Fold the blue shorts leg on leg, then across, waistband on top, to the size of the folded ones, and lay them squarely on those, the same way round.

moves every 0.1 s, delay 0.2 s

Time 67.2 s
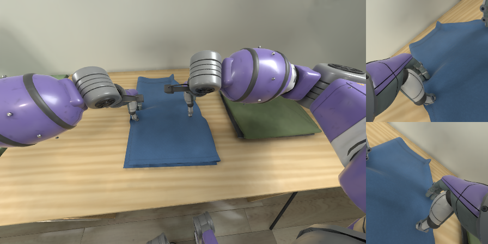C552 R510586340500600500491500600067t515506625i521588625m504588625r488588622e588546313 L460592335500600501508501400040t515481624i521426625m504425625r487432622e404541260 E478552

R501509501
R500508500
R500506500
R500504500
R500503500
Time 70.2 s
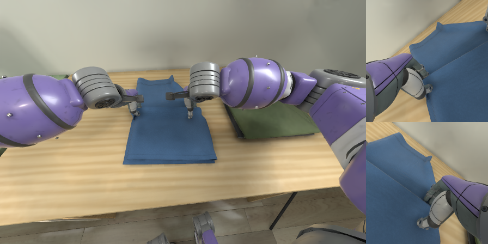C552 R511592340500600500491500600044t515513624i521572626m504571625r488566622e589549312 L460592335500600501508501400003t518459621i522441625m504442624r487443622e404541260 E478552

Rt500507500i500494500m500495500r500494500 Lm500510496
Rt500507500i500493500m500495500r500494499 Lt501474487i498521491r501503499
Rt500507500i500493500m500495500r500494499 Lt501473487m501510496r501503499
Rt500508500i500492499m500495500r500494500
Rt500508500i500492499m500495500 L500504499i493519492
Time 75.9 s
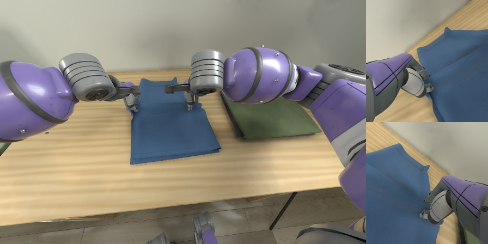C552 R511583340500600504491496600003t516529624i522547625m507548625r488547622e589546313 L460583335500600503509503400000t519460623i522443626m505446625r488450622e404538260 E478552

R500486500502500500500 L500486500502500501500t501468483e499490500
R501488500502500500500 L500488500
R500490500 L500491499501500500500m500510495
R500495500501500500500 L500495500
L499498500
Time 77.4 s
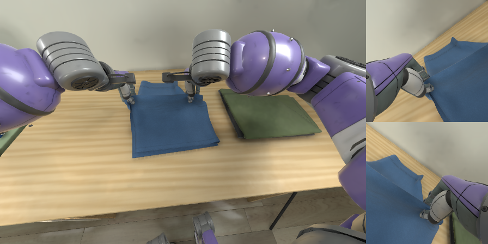C552 R511574339500600509491491599003t516530624i522548625m507548625r488547622e588543314 L460574335499600508509508401000t519460624i521444626m504447625r487451622e403533259 E478552

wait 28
R500495500500500501500 L500495500501500500500
R500490500 L500490500502500500500
R500486500501500501500e500492501 L500487500503500500500
R500485500502500500500e499490502 L500486500503500500500
R500484500503500500500 L500484500502500500500
R500483499503500500500 L500483499502500500500
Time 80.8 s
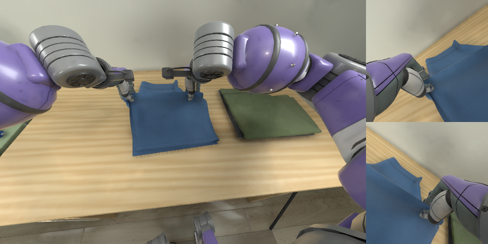C552 R511571339499600510491490599003t516530624i522548625m507548625r488547622e588541314 L460571335499599511509511401000t519460624i521444626m504447625r487451622e402532259 E478552

R500481499503500500500 L500482499503500501500
R500480500503500500500 L500480500503500501500
R500479500503500500500 L500479500503500500500
R500478499503500501500 L500478500503500500500
R500478499503500501500e499484502 L500478499503500500500e500487497
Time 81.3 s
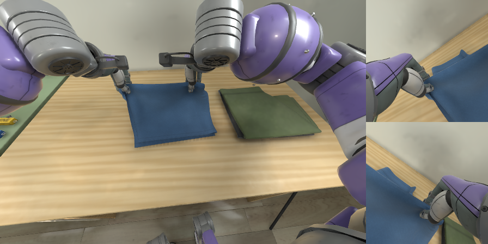C552 R511561339499599515491485598003t516530624i522548625m507548625r488547622e587537315 L460562335498599515509516402000t519460624i521444626m504447625r487451622e402529258 E478552

R500477499503500500500e501477501 L500477499503500500500
R500476500503500500500e502475500 L500477499503500500500
R500476500503500500500e501478500 L500476499503500501500
R501476499503500500500e501479499 L500476499504500501500
R501477499503500500500e501477498 L500477499504500500500
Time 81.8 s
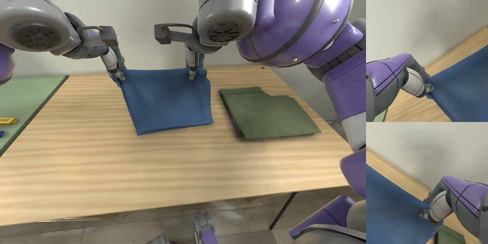C552 R511550339498598521491479597003t516530624i522548625m507548625r488547622e586528316 L460550335499598521509521403000t519460623i521443626m504447625r487451622e402523258 E478552

R500477499504500501500e502477496 L500477500503500500500e500493499
R500478499504500501500e502478495 L500477500503500500500e500489500
R500480500503500500500e501484497 L500480500503500500500
R500479500502500500500e501485497 L500479499503500501500
R500480499502500501500e502483495 L500481499503500501500
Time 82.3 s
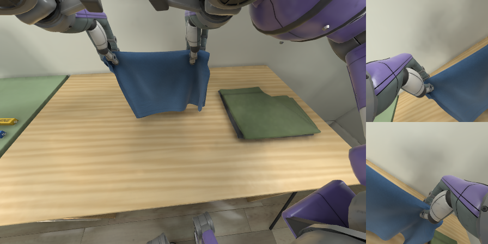C552 R511537339497596527492473596003t516530624i522548625m507548626r488547622e587516315 L460537335498596527508527404000t519460623i521443626m504447625r487451622e402518257 E478552

R500481499503500501500 L500482500503500500500
R500484499503500500500 L500484500502500500500
R500485500 L500485500502500500500i498524489
R500487500502500500500 L500487499502500500500
R500489500 L500489499502500500500
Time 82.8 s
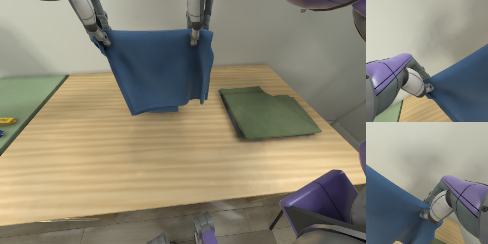C552 R511527339497595532492468594003t516530624i522548625m507548626r488547622e587509313 L460527335497595532508532406000t519460623i521443626m504447625r487451622e403513257 E478552

R500493499 L500493499
hold
hold
hold
L500500500
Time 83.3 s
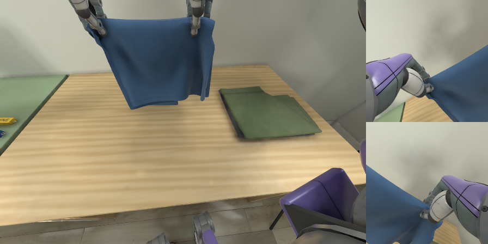C552 R511522339497594533492466594003t516530624i522548625m507548626r488547622e586507313 L460522335497594534508534406000t519460623i522443626m504446625r487451622e403511256 E478552

hold
hold
hold
hold
hold
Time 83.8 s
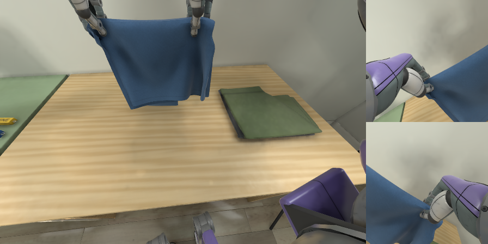C552 R511522339497594533492466594003t516530624i522548625m507548626r488547622e586507313 L460522335497594534508534406000t519460623i522443626m504446625r487451622e403511256 E478552

hold
hold
hold
hold
hold
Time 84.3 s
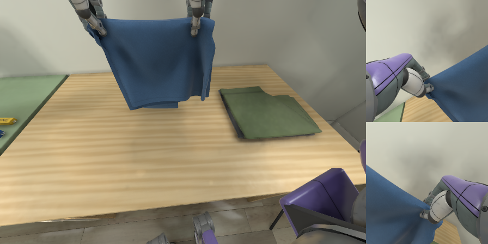C552 R511522339497594533492466594003t516530624i522548625m507548626r488547622e586507313 L460522335497594534508534406000t519460623i522443626m504446625r487451622e403511256 E478552

hold
hold
hold
hold
hold
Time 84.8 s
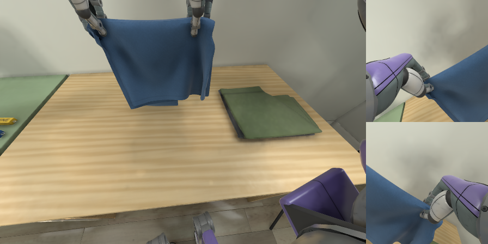C552 R511522339497594533492466594003t516530624i522548625m507548626r488547622e586507313 L460522335497594534508534406000t519460623i522443626m504446625r487451622e403511256 E478552

hold
hold
hold
hold
hold
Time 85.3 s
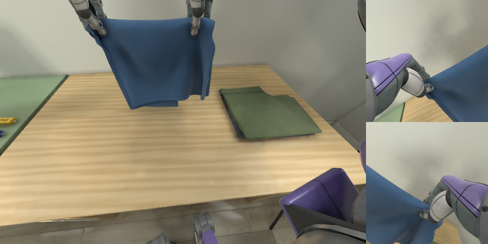C552 R511522339497594533492466594003t516530624i522548625m507548626r488547622e586507313 L460522335497594534508534406000t519460623i522443626m504446625r487451622e403511256 E478552

hold
hold
hold
hold
hold
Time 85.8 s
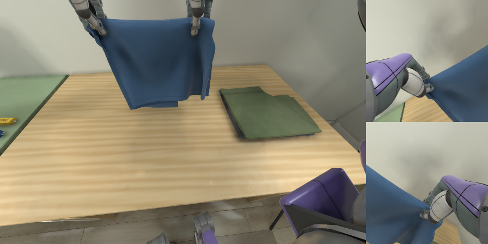C552 R511522339497594533492466594003t516530624i522548625m507548626r488547622e586507313 L460522335497594534508534406000t519460623i522443626m504446625r487451622e403511256 E478552

hold
hold
hold
B500499499
B497496495
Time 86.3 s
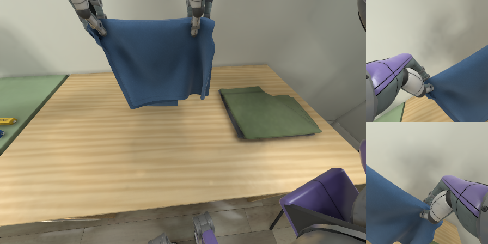C552 R511522339497594533492466594003t516530624i522548625m507548626r488547622e586507313 L460522335497594534508534406000t519460623i522443626m504446625r487451622e403511256 E478552

B493491489
B489485481
B484479474
B480474469
B478471465
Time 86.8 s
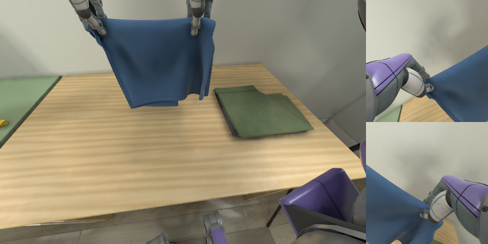C552 R511522339497594533492467594003t516530624i522548625m507548626r488547622e586507313 L460522335498594534508534406000t519460623i522443626m504446625r487451622e403511256 E478552

B476468460
B474466457
B472465455
B472465455
B474466457
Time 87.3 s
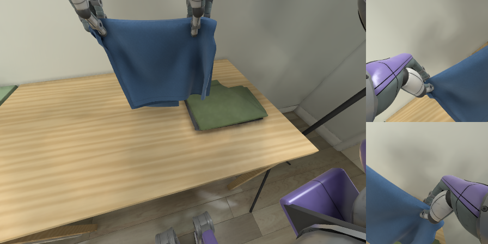C552 R511522339497594533492467594003t515530624i522548625m507548626r488547622e586507312 L460523335497594534508534406000t519460623i522444626m504447625r487451622e403511256 E478552

B475468460
B478471464
B480474468
B484479474
B488485480
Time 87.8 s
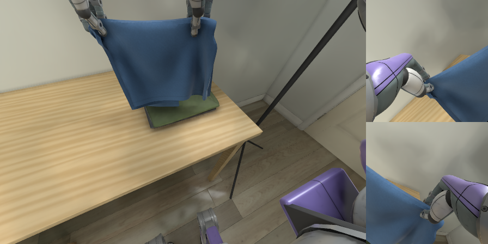C552 R511522339497594533492466594003t515530624i522548625m507548626r488547622e586507313 L460522335497594534508534406000t519460623i522444626m504447625r487451622e403511256 E478552

Lr500501499 B492490486
B497495494
hold
R499500501
hold
